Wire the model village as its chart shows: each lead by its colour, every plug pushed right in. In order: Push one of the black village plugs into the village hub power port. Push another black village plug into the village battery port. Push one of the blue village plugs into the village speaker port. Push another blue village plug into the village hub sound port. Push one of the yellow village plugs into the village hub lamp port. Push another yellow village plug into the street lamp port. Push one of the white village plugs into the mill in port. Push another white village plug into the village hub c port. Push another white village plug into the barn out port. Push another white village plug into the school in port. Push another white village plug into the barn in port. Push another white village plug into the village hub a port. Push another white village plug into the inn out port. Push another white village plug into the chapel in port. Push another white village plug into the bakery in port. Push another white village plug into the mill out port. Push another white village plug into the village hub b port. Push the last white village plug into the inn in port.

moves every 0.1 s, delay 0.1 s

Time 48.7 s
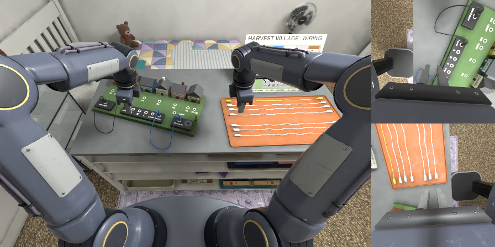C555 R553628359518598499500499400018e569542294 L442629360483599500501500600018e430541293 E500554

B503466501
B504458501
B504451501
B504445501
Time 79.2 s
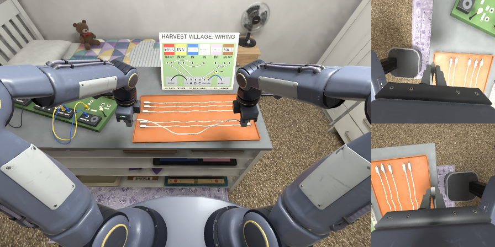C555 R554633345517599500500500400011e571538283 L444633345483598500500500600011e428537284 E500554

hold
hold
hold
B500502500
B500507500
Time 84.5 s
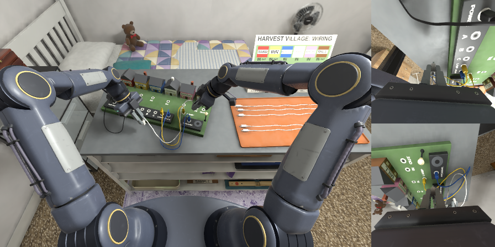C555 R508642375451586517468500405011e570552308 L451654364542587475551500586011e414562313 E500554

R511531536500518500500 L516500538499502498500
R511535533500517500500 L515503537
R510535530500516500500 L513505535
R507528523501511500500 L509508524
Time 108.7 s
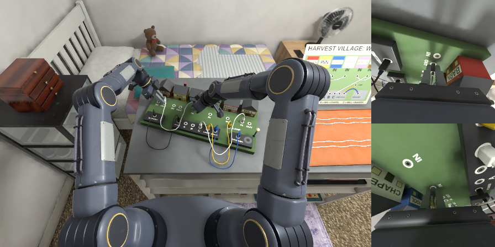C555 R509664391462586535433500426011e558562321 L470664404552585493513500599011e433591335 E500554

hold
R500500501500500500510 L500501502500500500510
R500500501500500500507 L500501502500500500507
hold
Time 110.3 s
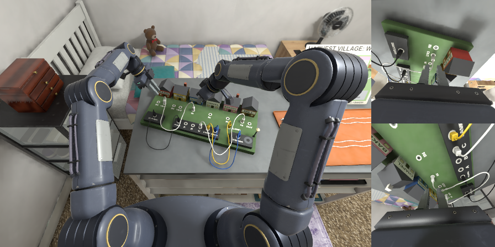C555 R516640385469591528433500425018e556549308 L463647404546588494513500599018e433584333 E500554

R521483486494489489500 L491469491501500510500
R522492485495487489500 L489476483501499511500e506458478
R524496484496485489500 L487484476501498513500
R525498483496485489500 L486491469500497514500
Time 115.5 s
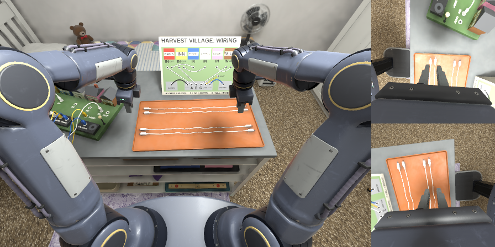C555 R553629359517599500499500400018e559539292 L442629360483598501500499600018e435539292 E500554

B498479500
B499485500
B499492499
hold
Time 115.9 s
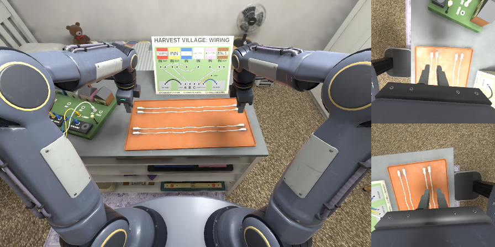C555 R553629359517599500499500400018e560539292 L442629360483598501500499600018e437539292 E500554

hold
hold
hold
hold
R503509509500500495500 L499509508500500505500
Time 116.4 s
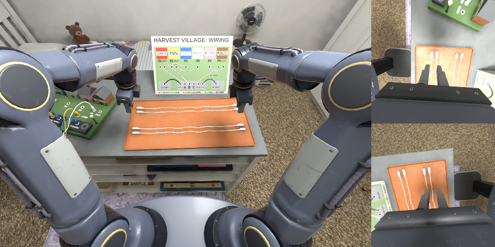C555 R553628359517599500499500400018e561539292 L442629360483599501500499600018e438539292 E500554

R507516518500499489500 L497516515500499511500
R510523527500499484500 L496522523499499516500
R512525529500499482500 L495524525499499518500
R512526530501499481500 L496526525499499519500
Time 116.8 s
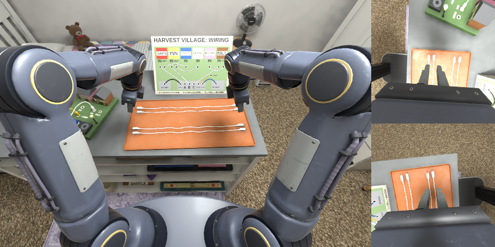C555 R555634365530595500500500400018e556543299 L441634365470595500499500600018e444542299 E500554

R512525530501499480500 L496526525500499520500
R512525531501499480500 L496525526500499520500
R512525531500499480500 L496524526500499519500
R512525531501499480500 L497524526499499519500
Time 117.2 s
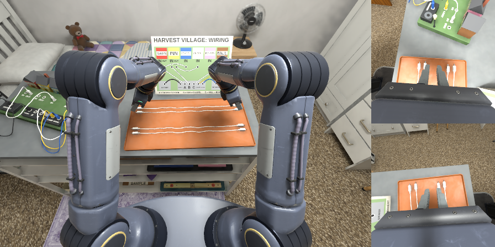C555 R561645378557582501501501400018e540557317 L439645376443582498497500600018e462557315 E500554

R511525531501498480500 L497525526499500520500
R511524531501498481500 L496524526500500520500
R511524529500499481500 L496524525500499519500
R508527524500499484500 L498527521500499515500
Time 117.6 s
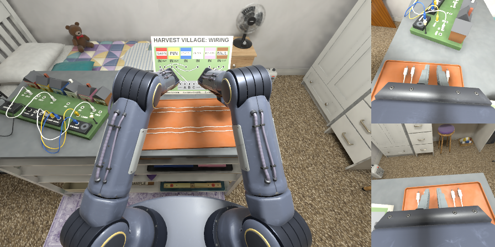C555 R565653389575566503503500400018e531571325 L438653385424565497497500600018e472571324 E500554

R505529518500499489500 L499529515500500511500
R503526510501499494500 L499526508500500506500
R502521505 L500521504
R500512502 L500512501
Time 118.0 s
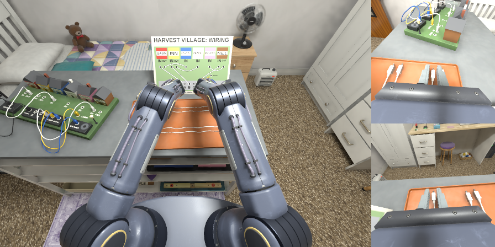C555 R568663396586552503504500400018e526589332 L438663391415552496496500600018e478590330 E500554

hold
L500502501
R500502501
hold
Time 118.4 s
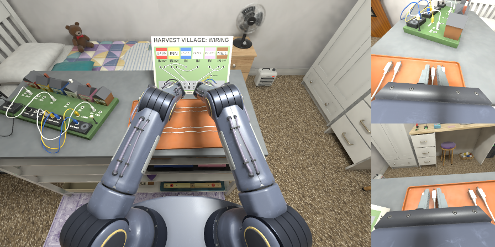C555 R568666396586551504504500400018e525591333 L438666391414552496496500600018e478592331 E500554

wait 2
R500504500 L500504502
R501507500499501500500 L500507503
R501509500 L500509503499500500500
R501510501 L500509502
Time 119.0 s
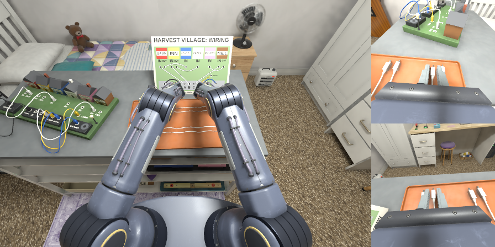C555 R568668396586551503504500400018e526591333 L438667391414552496496500600018e478593331 E500554

R500511501 L500511501
R500511501 L500511501
R499508501 L500508501
hold
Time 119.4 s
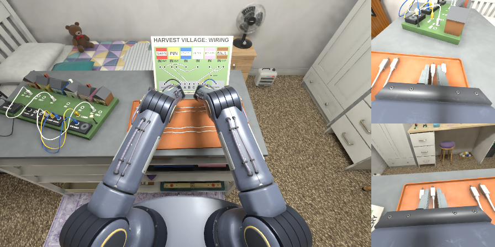C555 R568671396586551503504499400018e526594334 L437671391414552496496500600018e478596332 E500554

hold
R500503501
R500503501500500500482 L501502502500500500482
hold
hold
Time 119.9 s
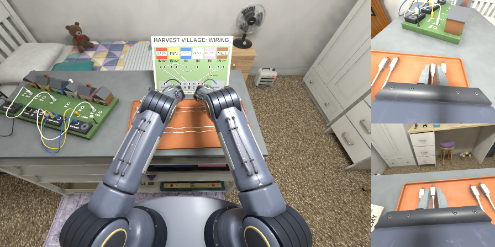C555 R568671396586551503504500400018e525595334 L438671391414552496496500600018e478596332 E500554

hold
hold
hold
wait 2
R499493501 L501492501
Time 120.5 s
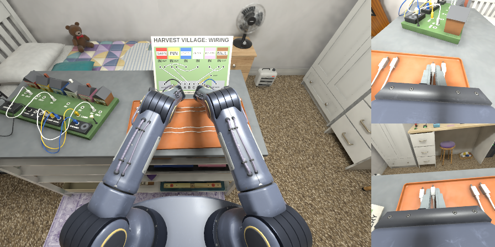C555 R568671396586551503504500400011e525595334 L438671391414552496496500600011e478596332 E500554

R498483499500500502500 L502482499
R496474490500500506500 L503475491500500495500
R494474479499500511500 L503474482500501490500
R492475470499501515500 L503475473500501485500
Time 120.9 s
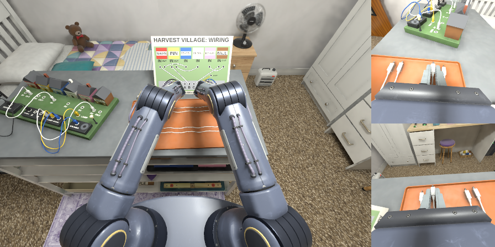C555 R567663393583556503504500400011e526587331 L438663389417555496496500600011e478589330 E500554

R492476463499501518500 L504477467500501482500
R491477461499501520500 L504478464500500480500
R490478460499502520500 L504478464500500480500
R490478462499502519500 L505478465500500480500
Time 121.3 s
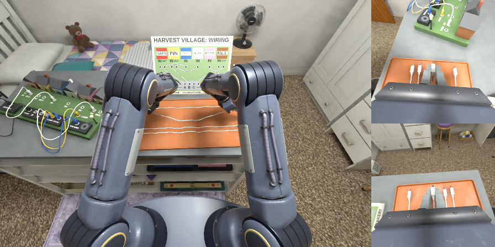C555 R563653378566575502503500400011e535563321 L440653375433574498498500600011e469564320 E500554

R490478462499501519500 L505478466500501481500
R490476460499501520500 L504476465500501480500e461458455
R490477461499501520500 L504477465500501481500e460465453
R490476462499501520500 L505477465500500481500
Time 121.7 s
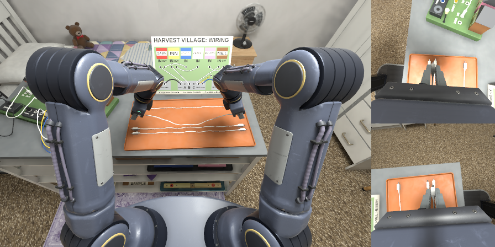C555 R559643361543590501502501400011e549546305 L442643360456590500499500600011e454546304 E500554

R491477463499502519500 L505477466500500481500
R492480469499501516500 L504480472500501484500
R494487478499501512500 L502486480499501489500
R497494489 L501494491499500494500
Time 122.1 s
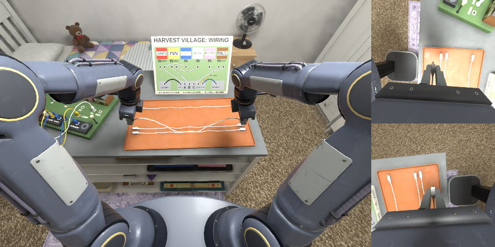C555 R555634347520598501501501400011e563537287 L444634347479598501501499600011e438536287 E500554

R499499497499500502500 L500499498
hold
hold
hold
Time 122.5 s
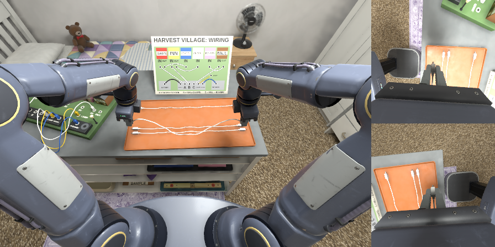C555 R555633345517599500500500400011e565536283 L444633345482598500500500600011e435535283 E500554

hold
hold
hold
hold
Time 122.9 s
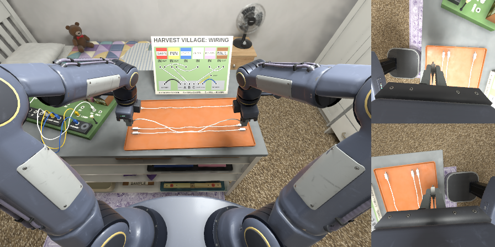C555 R555633345517599500500500400011e565536283 L444633345482598500500500600011e435535283 E500554

B500503500
B501508500
B502515500
B502521500
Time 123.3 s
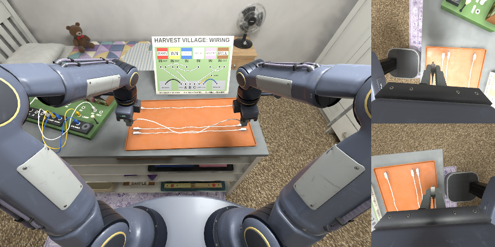C555 R555633345517599500500500400011e566536283 L444633346482598500500500600011e435535283 E500554

B502527500
B503532500
B504538500
B504543500
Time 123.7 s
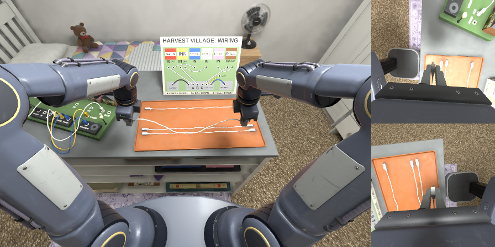C555 R555633345517599500500500400011e567536283 L444633346482598500500500600011e437535283 E500554

B505549499
B505553499
B506558500
B506562500
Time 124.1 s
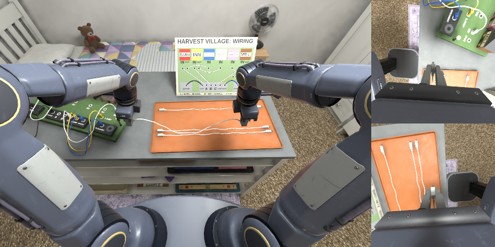C555 R555633345517599500500500400011e568536282 L444633346482598500500500600011e438535283 E500554

B507566500
B507568500
B507571500
B507574499
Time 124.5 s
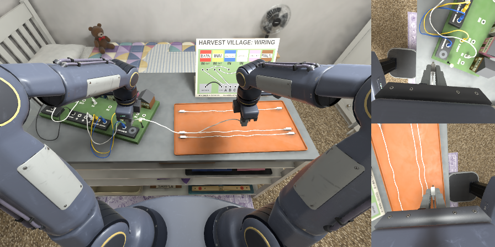C555 R555633345517599500500500400011e569536282 L444633346482598500500500600011e439535283 E500554

B507576499
B507577500
B508578500
B508578500
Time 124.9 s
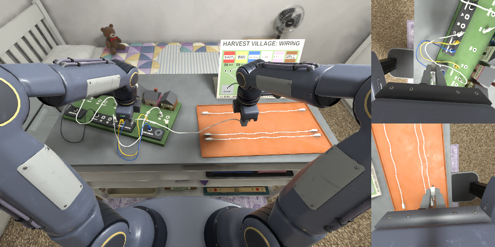C555 R555633345517599500500500400011e569536282 L444633346482598500500500600011e439535283 E500554

B508577500
B507578500
B507575500
B507575499
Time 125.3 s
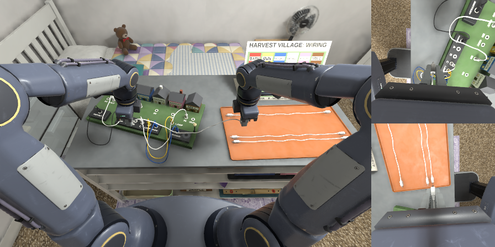C555 R555633345517599500500500400011e569536282 L444633346482598500500500600011e439535283 E500554

B507571499
B507568500
B507566500
B506563500
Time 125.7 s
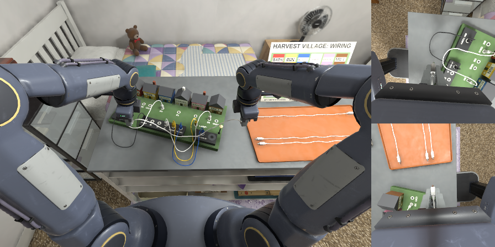C555 R555633345517599500500500400011e569536282 L444633346482598500500500600011e438535283 E500554

B506557500
B505554500
B505549500
B504544500
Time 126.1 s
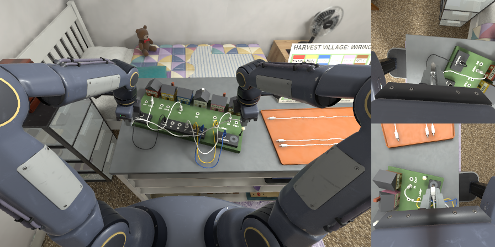C555 R555633345517599500500500400011e568536282 L444633345482598500500500600011e438535283 E500554

B504539500
B503532500
B503527500
B502520500
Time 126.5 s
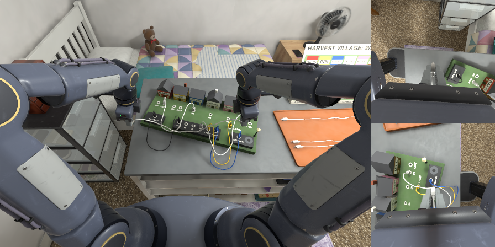C555 R555633345517599500500500400011e567536282 L444633346482598500500500600011e437535283 E500554

B501515499
B501508500
hold
hold
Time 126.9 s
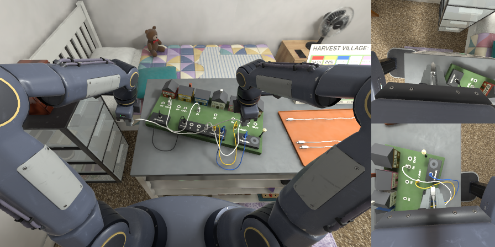C555 R555633345517599500500500400011e566536283 L444633346482598500500500600011e436535283 E500554

hold
R500501501
hold
hold
R489505498500501504500 L501503502499503496500
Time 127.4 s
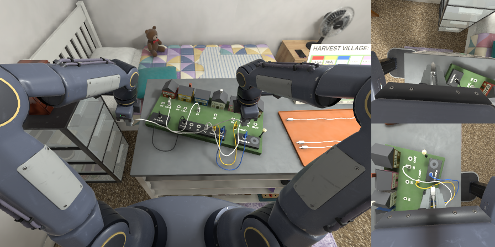C555 R555633345517599500500500400011e565536283 L444633346482598500500500600011e435535283 E500554

R476508495500501508500 L501505503498506491500
R466510492500502511500 L501507503497509487500
R461511491501502512500 L501507503497510485500
R458512491501503514500 L502508504497511485500
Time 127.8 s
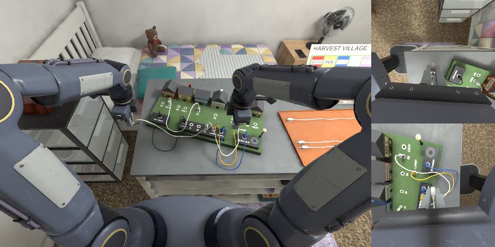C555 R545636342506600500498500400011e565536283 L444634346495600498510503599011e432536284 E500554

R459511491501503514500 L502507504496511485500
R459511490500503514500 L503508503496512484500
R460511490500502514500 L502506503496511484500
R459512490500502514500 L502506503496511484500
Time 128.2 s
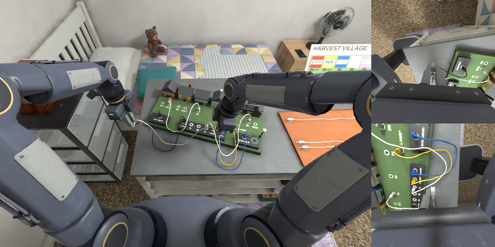C555 R528640338487599502494501400011e565536283 L445637347516598492526504596011e428538287 E500554

R459511491501503514500 L502505504496511485500
R459511491501503514500 L503505503497511485500
R461510493501502514500 L505504506497511485500
R466509500500501514500 L510505522496510488500
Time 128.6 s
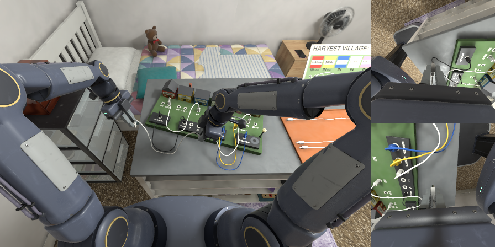C555 R511644334469595504490501400011e564537286 L446638348535592483541501591011e423542293 E500554

R472507510500500513500 L517505541496508491500
R485506524500498511500 L521505550496504494500
R495504534501496508500 L522503553498499495500
R503503539501495506500 L521503554499491498500
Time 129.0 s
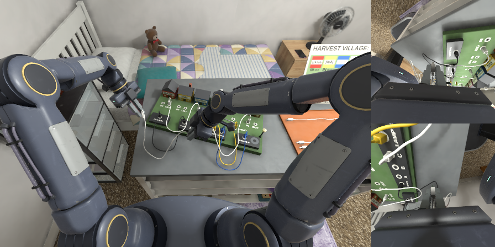C555 R502646339453588503491499400011e566541294 L453639363544586474550501587011e424553308 E500554

R506503539501496505500 L520504555500484499500e516521525
R507504537500497503500 L518510552500481500500
R508506534 L516517548501482500500
R507508532 L513526544501482500500
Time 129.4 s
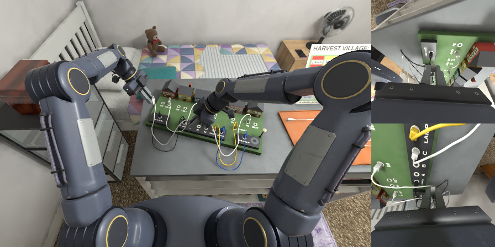C555 R504647354448586501497500400011e568548304 L461642384549585483531501595011e430564321 E500554

R507511529e495509513 L510532538500483500500
R504515520e495508511 L508536535500484500500
R501518511 L507535531501486501500
R500517505 L506528523501490501500
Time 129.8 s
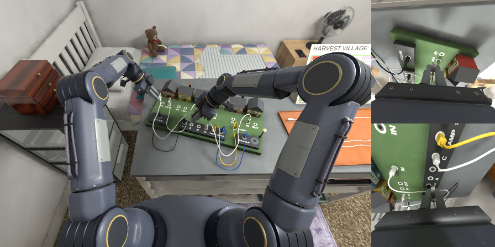C555 R506651364448586501497499400011e567554311 L465654399552585494510501600011e434576329 E500554

R500513503 L505518514
R500507502 L502509507
hold
R500502501
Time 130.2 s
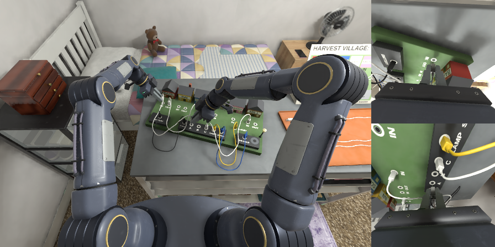C555 R506655365448586501497500400011e567556313 L467660404552586498503500600011e435583333 E500554

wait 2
R500504502 L502504502
R501506502 L502507502
R501507502 L502508502
R500506501 L501507502
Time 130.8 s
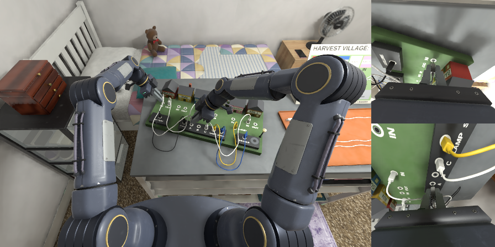C555 R506656365449586501497500400011e567557314 L467661404551586498503500600011e436584333 E500554

R500508501 L500508501
R500510501 L500511501
R500512501 L500514502
R500514501 L501515502
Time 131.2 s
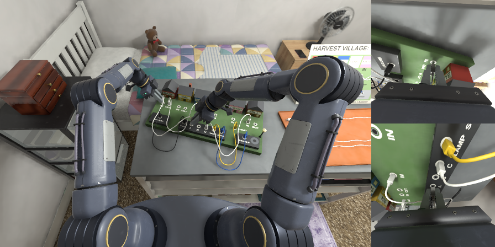C555 R506658365448585502497500400011e567558316 L467663404552586499503500600011e436585334 E500554

R500513501 L501514502
hold
hold
R500505501 L501505502
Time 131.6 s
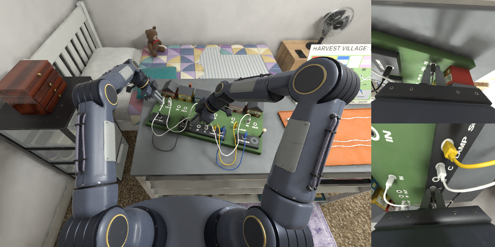C555 R506660366448585502497500400011e568560317 L467665405552585498503500600011e435587335 E500554

R500502501 L501502502
R500501501 L501501502
hold
hold
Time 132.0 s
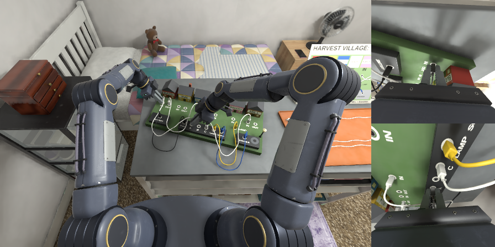C555 R506660365448586501497500400011e567559316 L468664404551586498503500600011e436586334 E500554

R500501501500500500510 L501501502500500500510
R500501501500500500507 L501501502500500500507
hold
hold
hold
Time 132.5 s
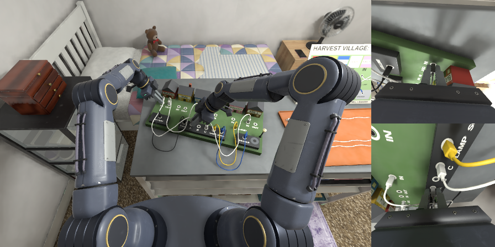C555 R506660365448586501497500400021e567559316 L468665404551586498504500600011e436586334 E500554

hold
R503497501 L497497501
R508489501 L492489501
R512479501500500499500 L487479501
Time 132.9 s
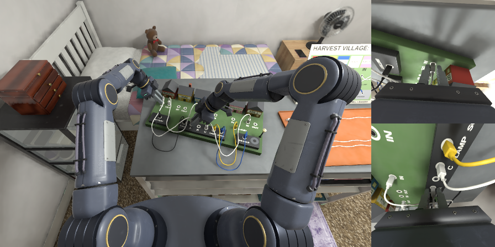C555 R506659365448586501497500400018e567558315 L467664404551586498503500600018e436586334 E500554

R514470501500500498500 L485470502500500502500
R514461501500500495500 L486461502500500505500
R513454500499500491500 L489454501500500508500
R516454500499500488500 L488453494500500512500
